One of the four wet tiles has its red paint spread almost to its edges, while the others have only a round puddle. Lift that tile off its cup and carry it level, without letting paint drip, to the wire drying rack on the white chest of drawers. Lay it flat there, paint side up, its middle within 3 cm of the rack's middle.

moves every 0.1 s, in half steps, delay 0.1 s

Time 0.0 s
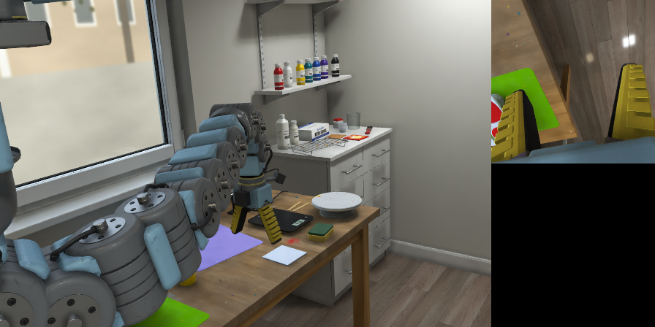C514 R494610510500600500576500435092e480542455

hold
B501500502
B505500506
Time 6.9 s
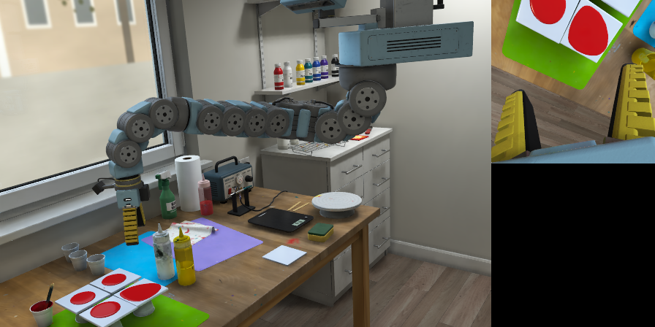C514 R418611528500600500493500600092e467542558

hold
hold
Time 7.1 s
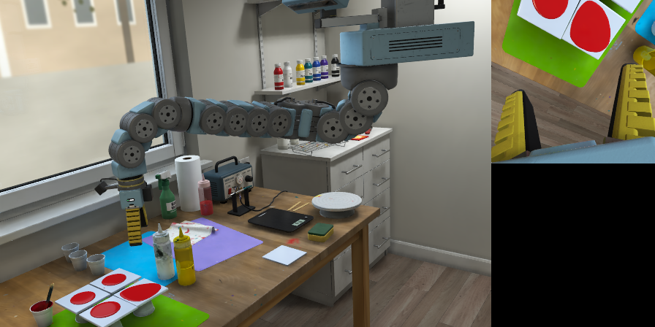C514 R420611527500600500491500600092e469542557

hold
hold
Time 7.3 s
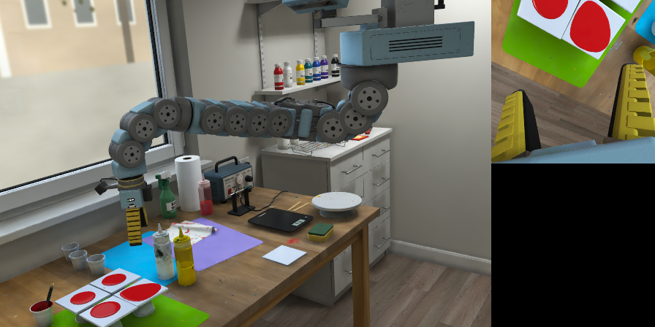C514 R420610527500600500492500600092e468542557

hold
R497496495496504505500
R495490489491508509495
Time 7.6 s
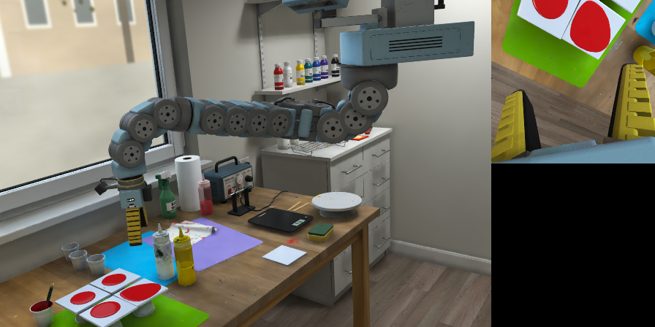C514 R420610527499600500492500600092e469543558

R493482486486510512500
R491476478480512514493
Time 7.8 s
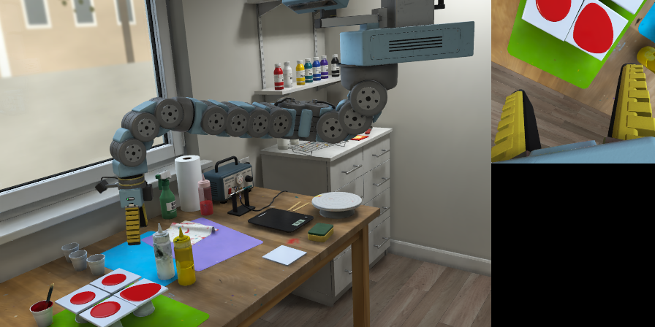C514 R419610526497600497495503600089e469543559

R491482478477516516500
R494496479477520516496
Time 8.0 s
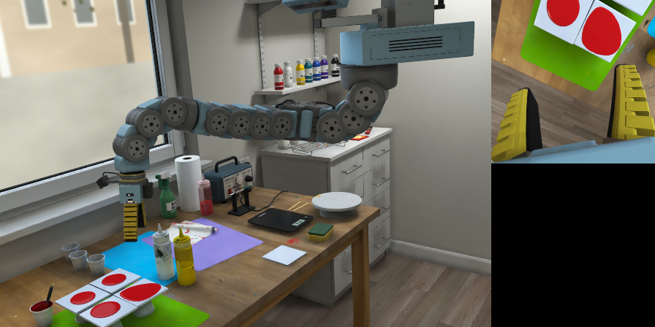C514 R418606523489599489500511599083e473547564

R493502481476522515500
R493500481475520513495
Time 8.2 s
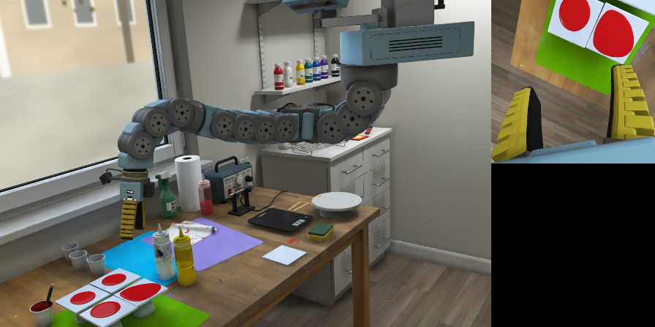C514 R417606521482597482507520598079e476551566

R494498485479516511500e526542516
R498498492486512507500e525544501
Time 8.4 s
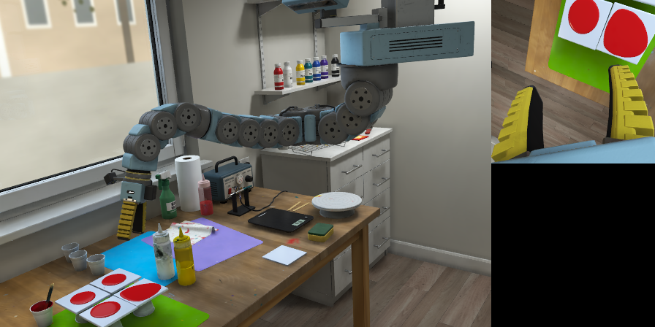C514 R417606519477594475513529595075e478556568

R496496493490508507500e523548484
R495496491490508507500e523552470
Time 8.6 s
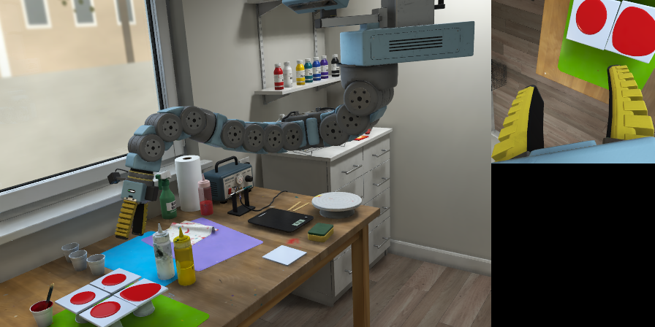C514 R416606518473592471516534593074e481561567

R499502494491508505496e525554460
R499504498490512507500e530554453
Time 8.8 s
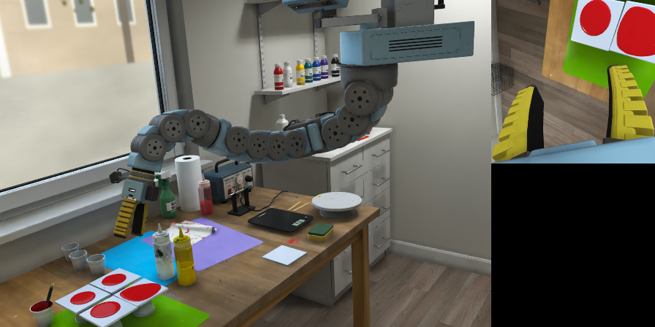C514 R416605517470590468518538591072e483567563

R497504499488516508500e536552448
R498502496487518509495
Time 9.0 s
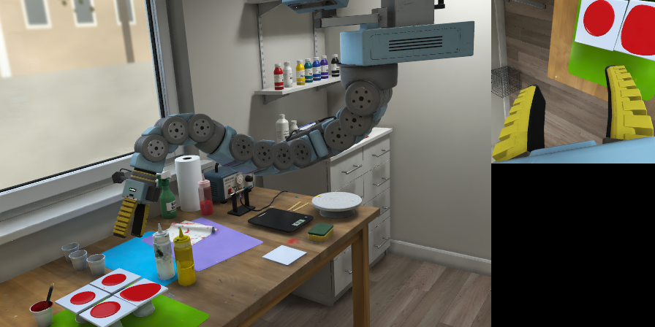C514 R416606517466588466521542588071e487572557

R497502495486522512500
R499502498482526514495e549546432
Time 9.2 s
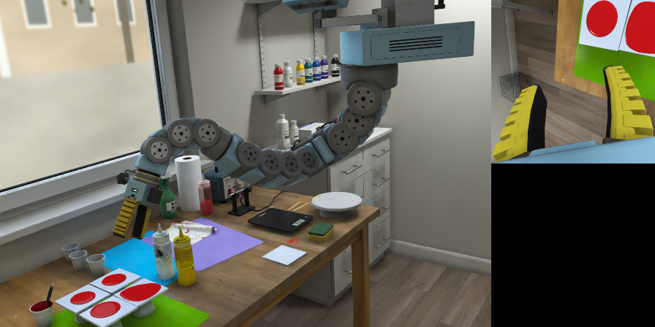C514 R415605517461585464526548584067e492577552

R502502499481526512500e546548436
R500500504481528512495e540546446
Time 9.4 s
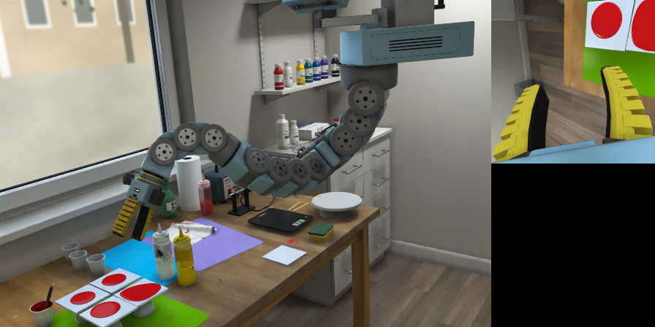C514 R416606517455581462530554579063e495579549

R503500505481528512500
R506500504481528512495
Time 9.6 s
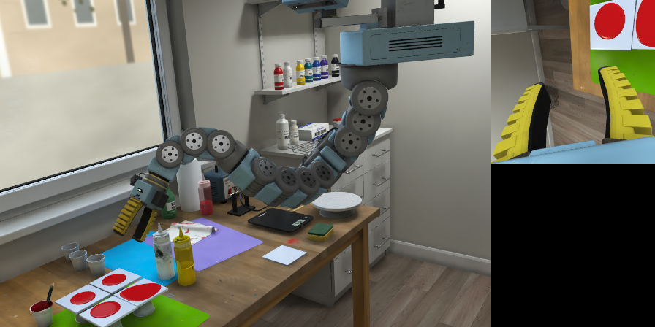C514 R416606518447575461537562569058e502586541

R506500508483528511500
R506496512484530513494
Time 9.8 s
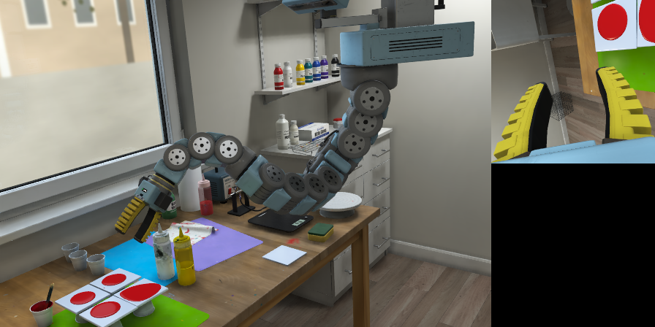C514 R417606519440570461542569560054e507589538

R510498515484530513500
R514500518483530515494
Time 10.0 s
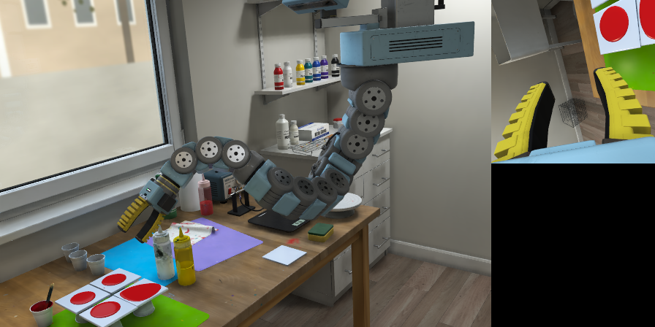C514 R417606520435566463544573553049e510590536

R516498519484528517500
R518498522484528517494e544558480
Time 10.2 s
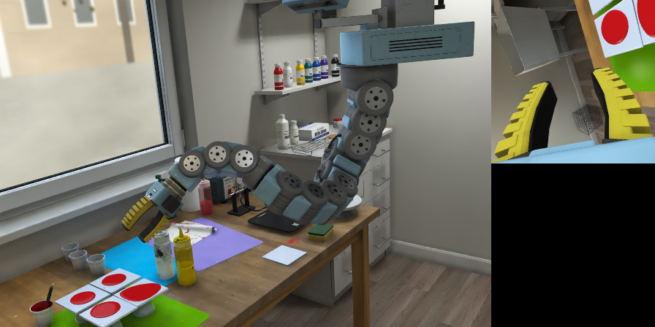C514 R419606523426559468545580540044e519594531

R522504525484528517500e546572490
R524500528486528521495e554560491
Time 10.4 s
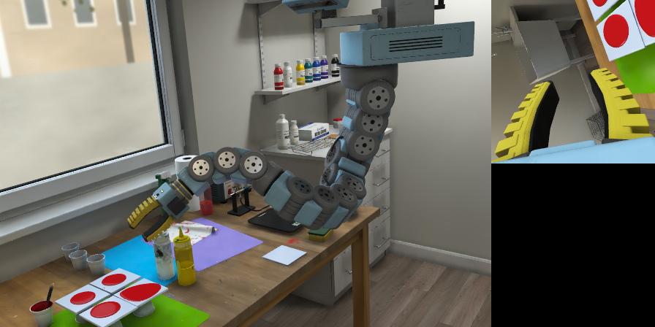C514 R422606527420553472545584530039e523602530

R530510527487526522500e569554490
R533512530488526524500
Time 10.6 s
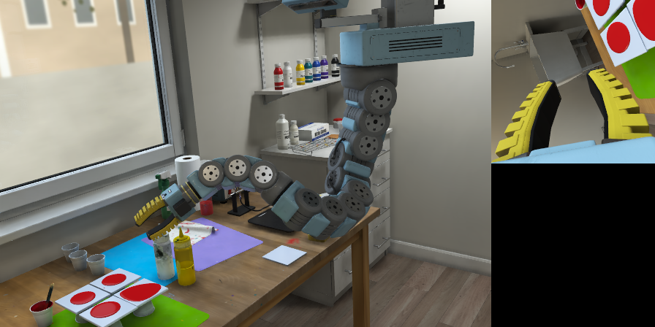C514 R425607530414545478541589521035e531607529

R538522530487524527500
R541530533489522531500
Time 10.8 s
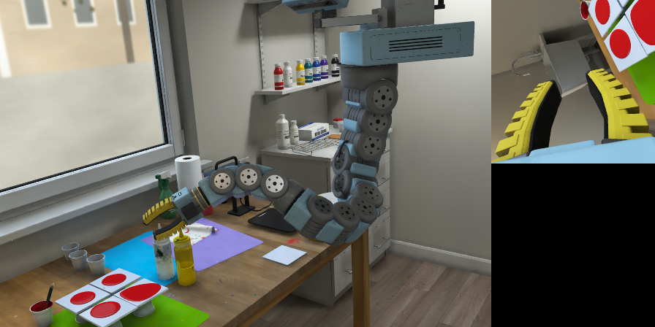C514 R428609533410539483537592515035e535609529

R544546534490518532500e588580522
R545556531491514531500e583596539
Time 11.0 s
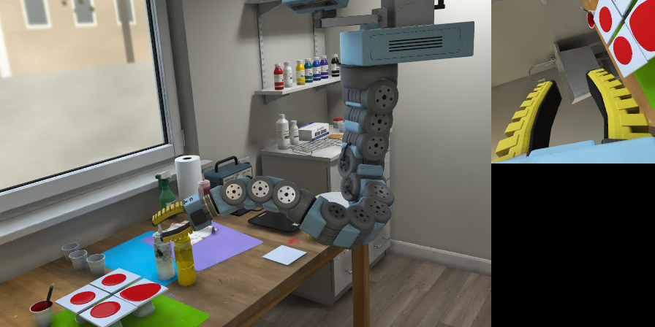C514 R433613538404526490525597507035e549620531

R539564523493510526500
R527566513495506521500
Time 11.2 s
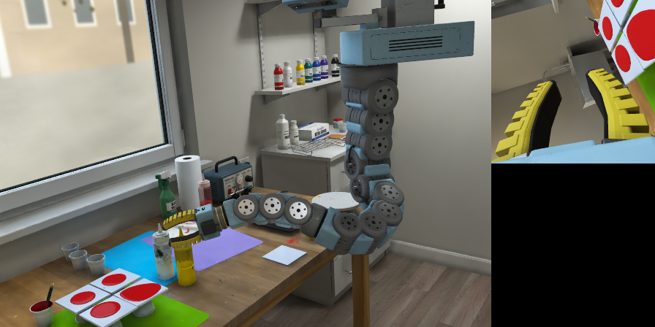C514 R438620542401515493515599503035e557630536

R516558505497502513500
R508544503498500505500
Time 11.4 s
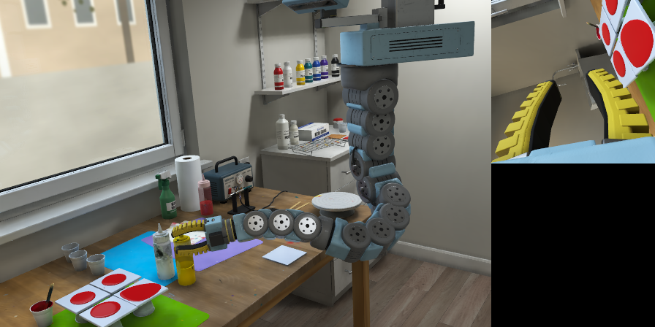C514 R441627543401509495509600501035e561637539

R503524501
hold
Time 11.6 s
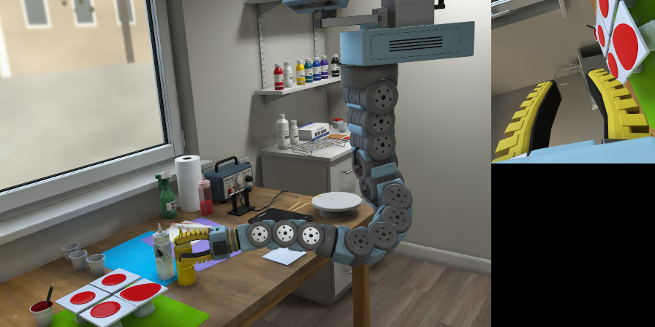C514 R441631544400507495507600500035e562639541

R501502497500500500500
hold
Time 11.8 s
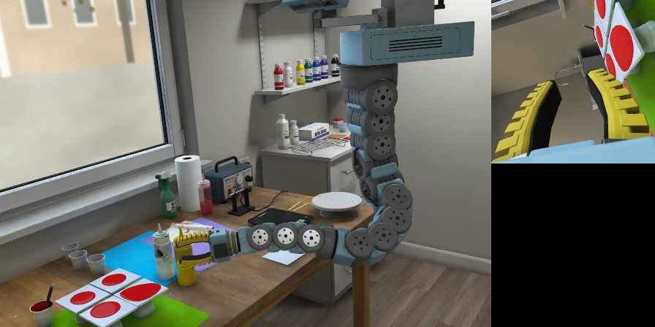C514 R442632543400507495507600500035e562639541

hold
hold
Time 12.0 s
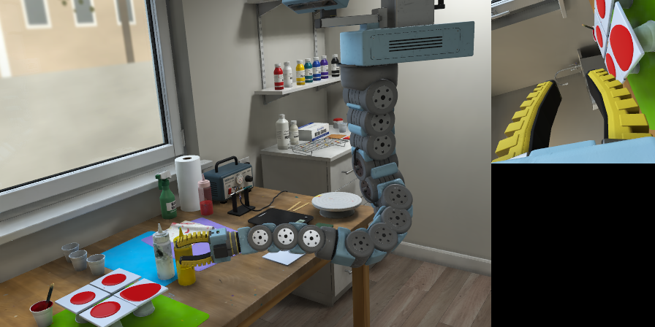C514 R442632543400507495507600500035e562639541

R499522498501500502500
R497546499501498506500
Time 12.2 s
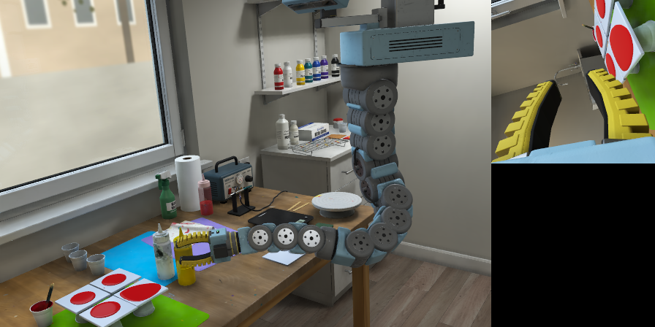C514 R441633543400506495506600500035e562640541

R493572499500496509500
R484582499499496512500
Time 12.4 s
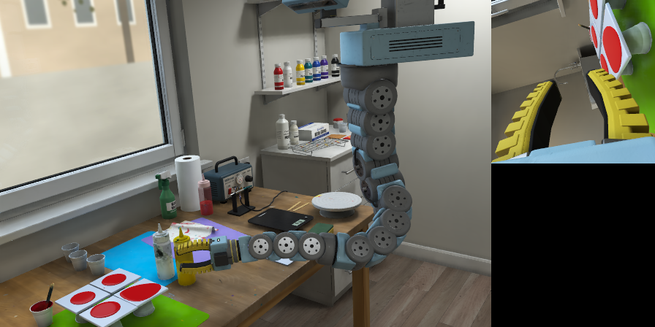C514 R441641543400503494503600501035e562647546

R476586497498496510500
R470576498499496507500
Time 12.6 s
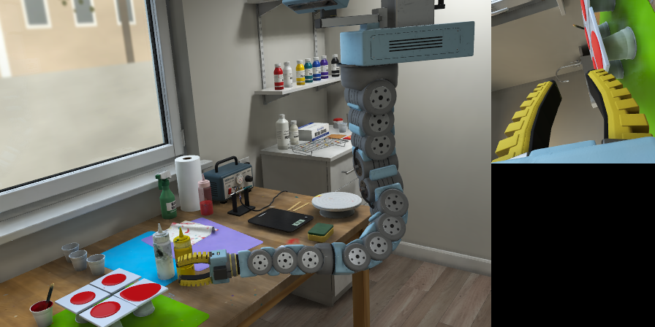C514 R438651542400499492499600500035e560653551

R466550499500498504500
R463524499501500502497
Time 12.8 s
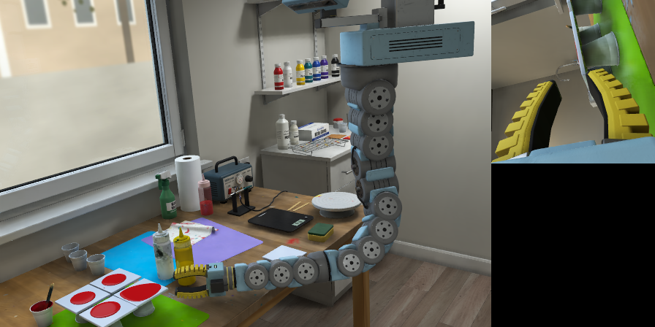C514 R434657543400496492496600500035e556656554

R464508496
R468504499499500498491
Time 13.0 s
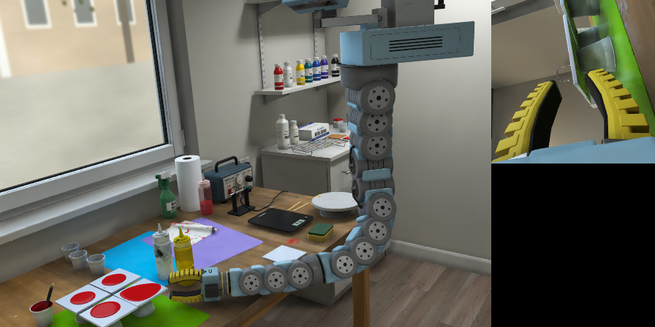C514 R430658542400496492496600500033e551656554

R477502498
R483498497
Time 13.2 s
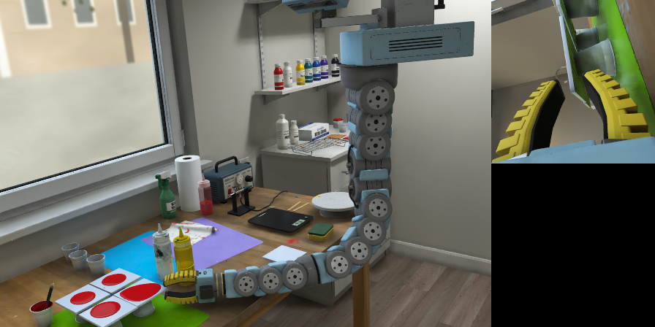C514 R427658542400496492496600500027e548656554

R490496498
hold
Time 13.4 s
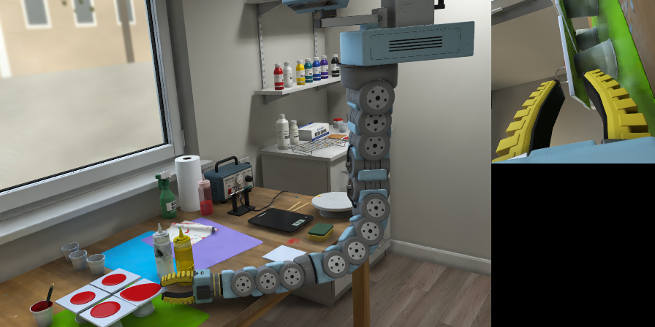C514 R426658542400496492496600500027e547656554

hold
R502500499500500500473
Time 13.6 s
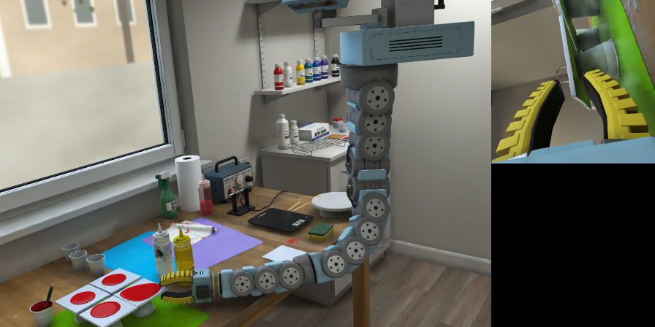C514 R426658542400496492496600500027e547656554

R500500500
hold
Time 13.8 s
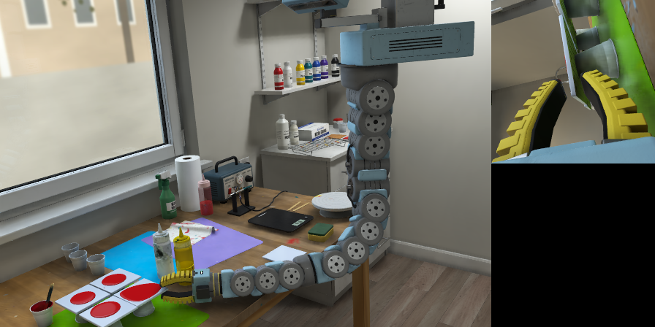C514 R426658542400496492496600500007e547656554

hold
hold
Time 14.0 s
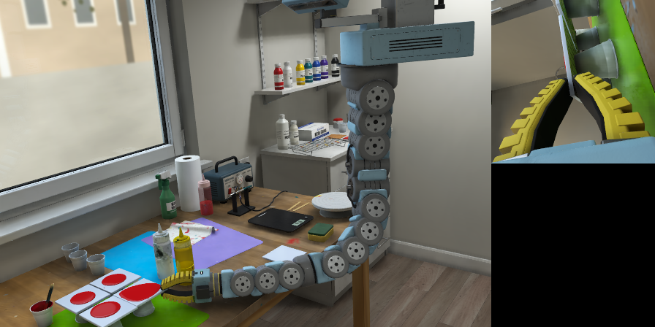C514 R426658542400496492496600500004e547656554

hold
hold
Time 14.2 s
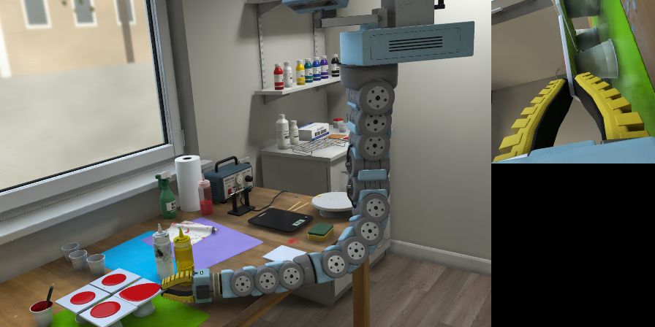C514 R426658542400496492496600500003e547656554

hold
R507494501501498502500
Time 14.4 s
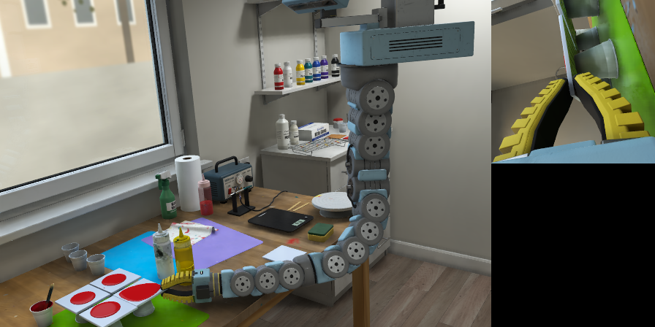C514 R426658542400496492496600500003e547656554

R513488500500498504500
R514478502498500510500
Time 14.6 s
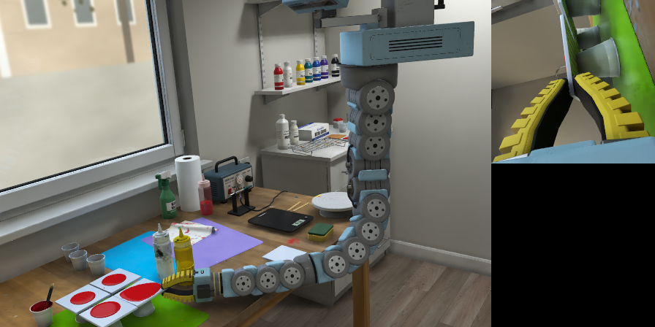C514 R428657542401495491495600500003e549656555

R512464501499500516500
R507450501498500519500
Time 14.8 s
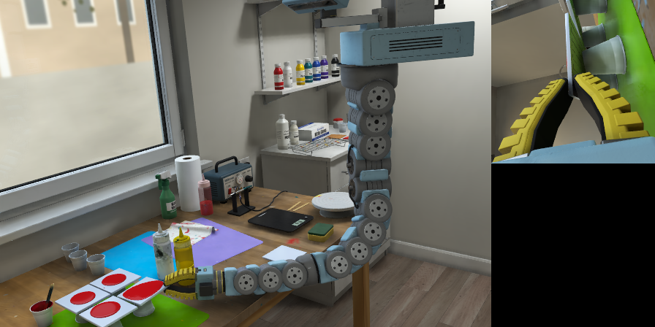C514 R429653542401490491490600500004e550657556

R505440502498500519500
R506432499497500513500
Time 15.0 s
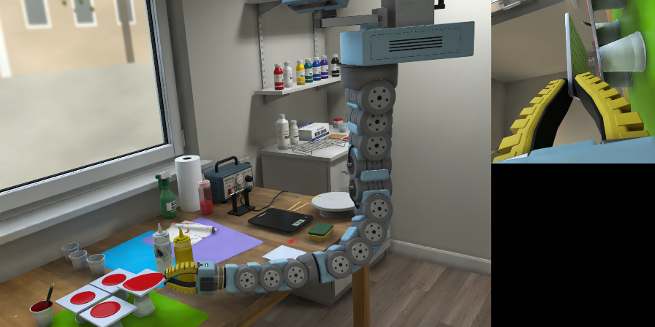C514 R430646542402483491484599499004e550656556

R506428499
R506418499
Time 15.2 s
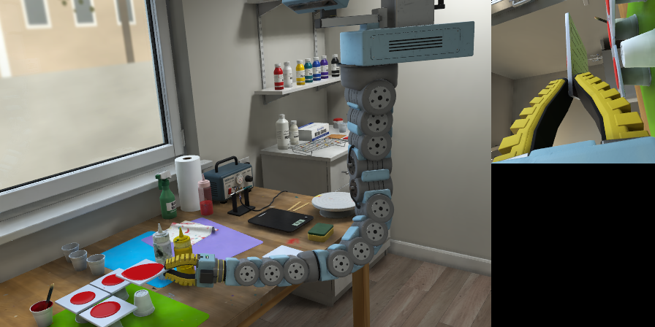C514 R431638542402482491482598498004e550654555

R506414499501500502500
R508408503
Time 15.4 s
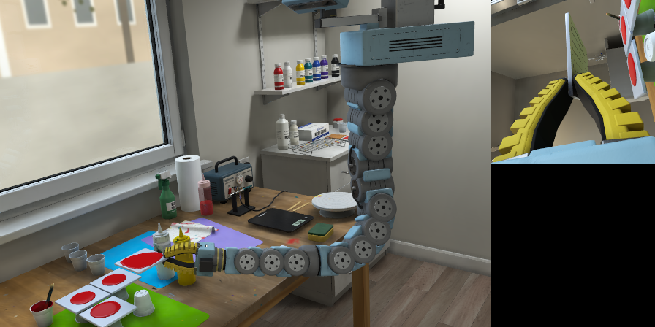C514 R431631542402482491482598498004e551653554

R510412502
R510410502
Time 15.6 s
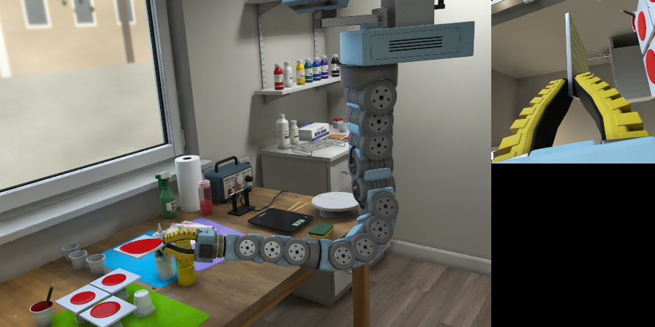C514 R432619542402482491482598499004e551647550

R512410501e494466480
R509426500
